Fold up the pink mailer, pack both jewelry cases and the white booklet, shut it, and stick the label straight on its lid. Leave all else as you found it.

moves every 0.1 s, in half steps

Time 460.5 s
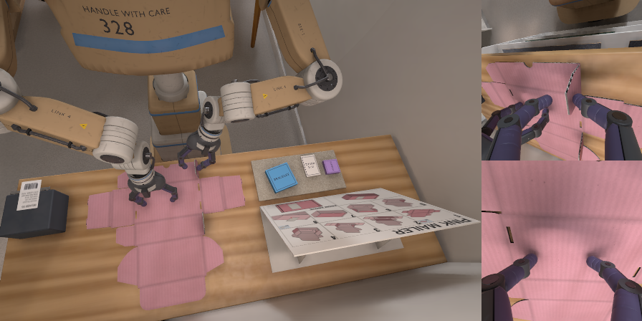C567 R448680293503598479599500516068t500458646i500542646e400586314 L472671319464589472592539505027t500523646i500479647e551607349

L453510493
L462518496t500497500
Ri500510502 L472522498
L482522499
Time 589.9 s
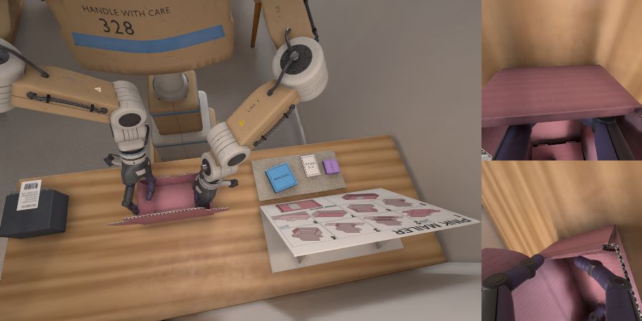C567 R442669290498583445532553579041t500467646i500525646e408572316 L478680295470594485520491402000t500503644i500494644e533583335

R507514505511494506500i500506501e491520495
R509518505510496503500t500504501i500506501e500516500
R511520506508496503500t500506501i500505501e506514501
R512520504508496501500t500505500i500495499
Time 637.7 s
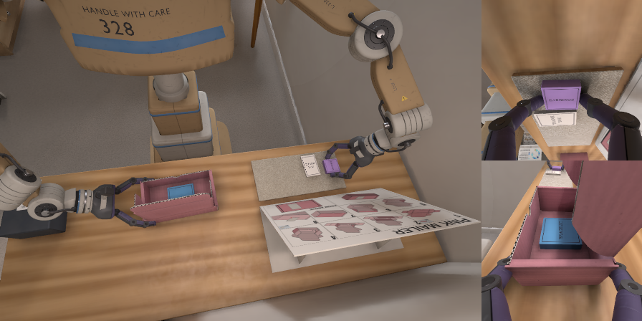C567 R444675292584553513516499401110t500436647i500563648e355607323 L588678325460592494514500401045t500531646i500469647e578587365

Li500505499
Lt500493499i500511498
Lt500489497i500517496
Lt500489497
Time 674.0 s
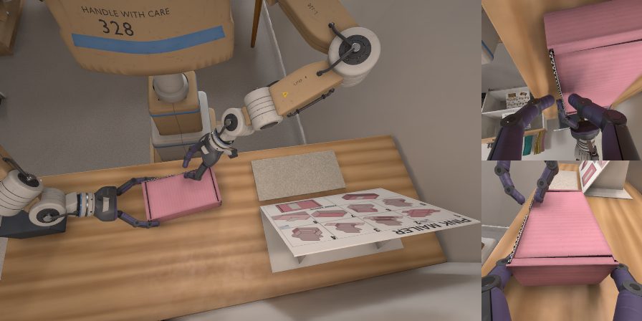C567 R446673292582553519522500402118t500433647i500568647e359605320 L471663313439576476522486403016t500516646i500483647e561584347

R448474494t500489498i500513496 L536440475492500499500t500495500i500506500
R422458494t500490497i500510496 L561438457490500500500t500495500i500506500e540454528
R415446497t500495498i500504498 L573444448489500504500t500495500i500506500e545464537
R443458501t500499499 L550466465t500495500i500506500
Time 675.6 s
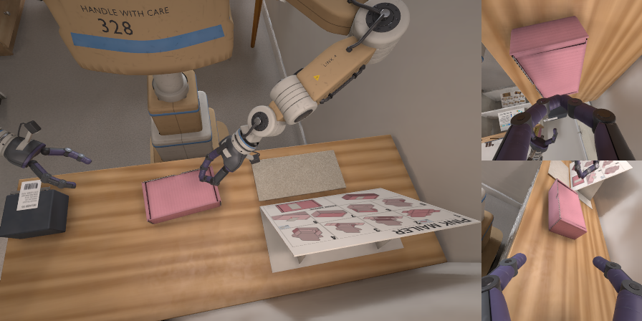C567 R398655308582551473512439422090t500443646i500550647e311584361 L485650303438573470522479405000t500504645i500495646e570575354

R403502568444510497500t500508500i500488500
R402506560443510499500t500508500i500488500
R394516528449508500500t500508500i500488500
R391524496460506500500t500508500i500488500
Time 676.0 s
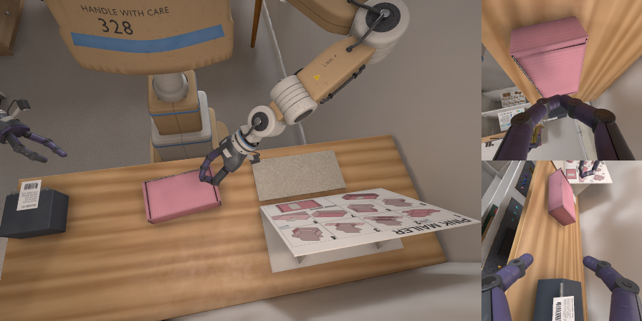C567 R377656318579536450508414450066t500453646i500536647e308578372 L485650303438573470522479405000t500504645i500495646e569575354

R408526478470504499500t500508500i500488500
R435522476480502499500t500510500i500495500
R468512487t500512500i500495500
Rt500512500i500497500
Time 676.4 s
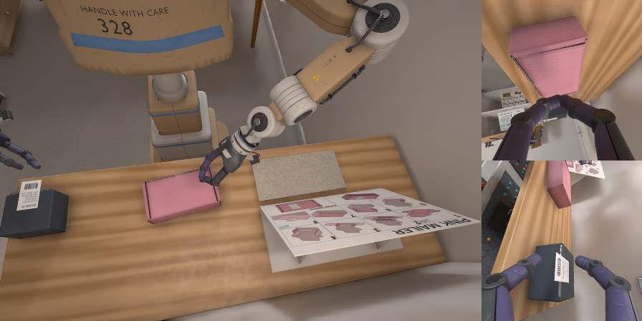C567 R362660313578528444507407463044t500465646i500526647e309585369 L485650303438573470522480405000t500504645i500495646e569575354

R502500502t500505500i500498500
Rt500508498i500485496
Rt500505500i500499500
R502502500t500510498i500488497
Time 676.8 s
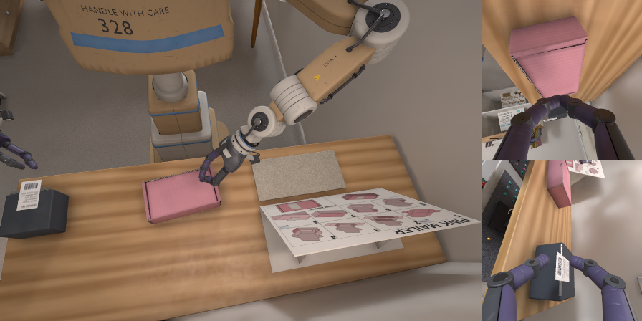C567 R362660313578528444506407463025t500475645i500517645e309586369 L485650303438573470522479405000t500504645i500495646e569575354

R503514492t500501501i500506502
R503526480
R507524469500502500500e512536476
R512514461e512524474
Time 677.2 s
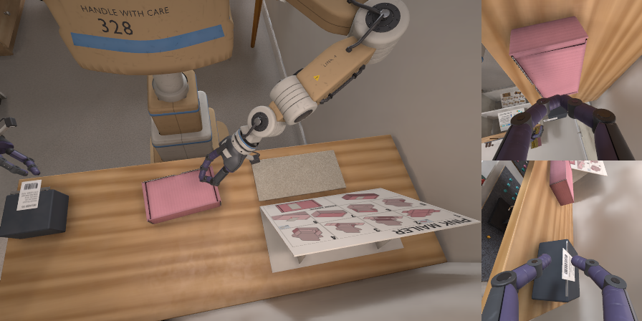C567 R362665309578527444506407463028t500477646i500522647e311591366 L485650303438573470522479405000t500504645i500495646e569575354

R514504464
R510498473500500500500
R506496487
hold
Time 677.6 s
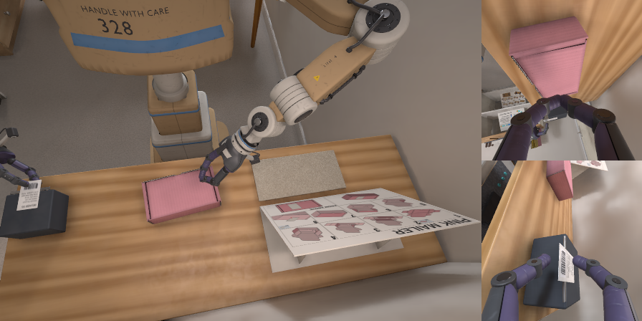C567 R364666302578527444505407463029t500477646i500523647e312593363 L485650303438573470522480405000t500504645i500495646e569575354

hold
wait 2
Rt500505500i500494500
hold
Rt500506500i500494500
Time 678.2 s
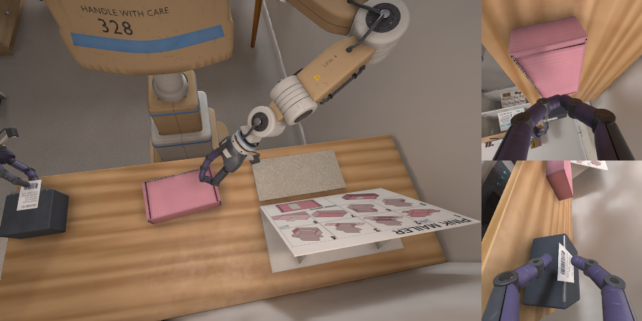C567 R364666302578527444506407463022t500480646i500519647e312593363 L485650303438573470522480405000t500504645i500495646e569575354

Rt500505500i500494500
Rt500505500i500494500
Rt500505500i500494500
Rt500506500i500494500
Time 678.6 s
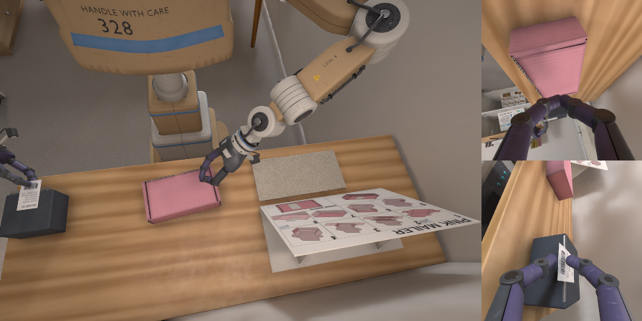C567 R364666302578527444506407463009t500486646i500512647e312593363 L485650303438573470522479405000t500504645i500495646e569575354

Rt500506500i500494500
Rt500506500i500494500
Rt500501499i500498499
Rt500506497i500489495
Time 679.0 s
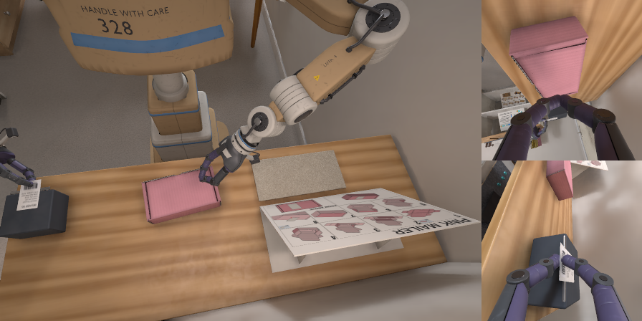C567 R364666302578527444506407463000t500492646i500508648e312593363 L485650303438573470522479405000t500504645i500495646e569575354

Rt500512494i500481490
Rt500516492i500476487
R502498502
Ri500477487
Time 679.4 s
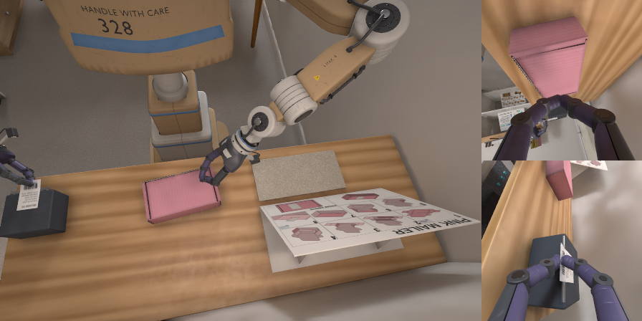C567 R364665302578527444505407463000t500494645i500506646e312593363 L485650303438573470522479405000t500504645i500495646e569575354

hold
hold
R502492502
R502486502
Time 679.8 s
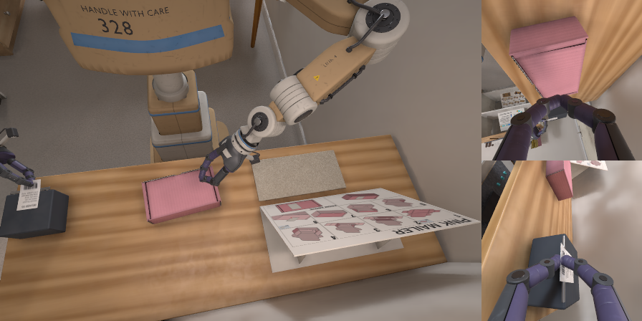C567 R364665302578527444505407463000t500494645i500506646e312593363 L485650303438573470522480405000t500504645i500495646e569575354

R502476502
R504464503
R512446504
R532434501500498500500
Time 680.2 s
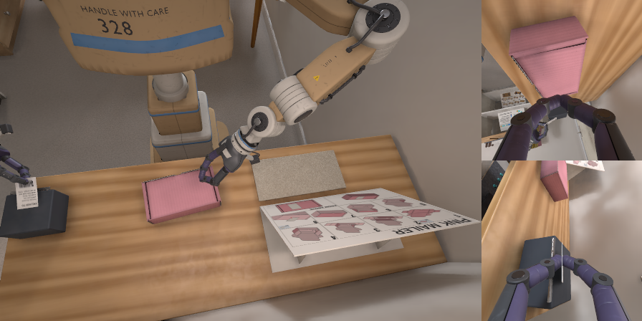C567 R365658302578527443505407463000t500494645i500506646e310587366 L485650303438573470522479405000t500504645i500495646e570575354

R575450499500496500500
R616476497502492500500
R636488497502492500500
R638492497502492502500
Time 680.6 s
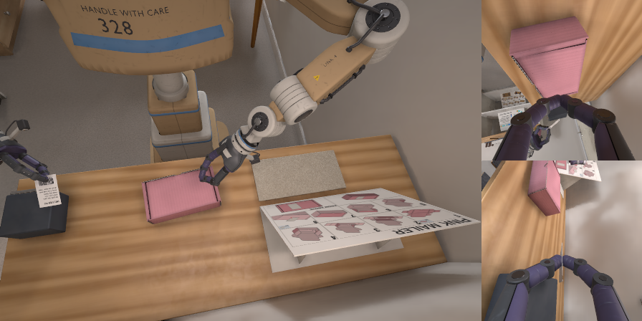C567 R386652301580527447507408462000t500494645i500506646e310586364 L485650303438573470522480405000t500504645i500495646e569575354

R634492496502492502500
R634492496502492500500
R632494498502494500500e543550430
R634494498502494502500
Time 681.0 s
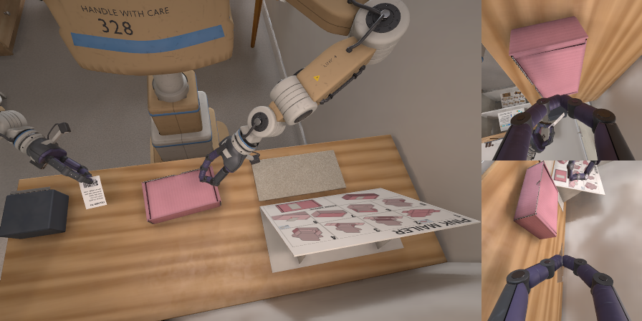C567 R414652300583528451509408462000t500494645i500506646e317596353 L485650303438573470522479405000t500504645i500495646e569575354

R638494499502494502500
R634498500502494500500
R630508510502496500500e589558435
R625516517
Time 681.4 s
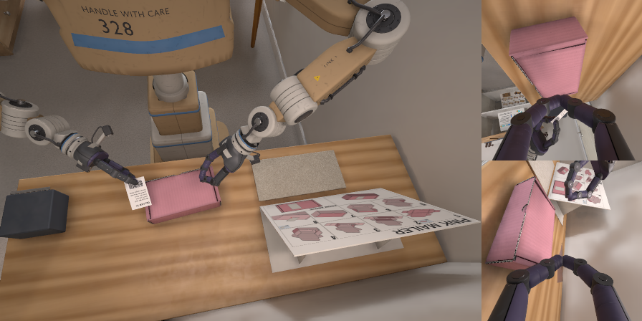C567 R442652301585529455511408461000t500494645i500506646e332608338 L485650303438573470522479405000t500504645i500495646e569575354

R612520519
R586516517
R547508511
R515502506
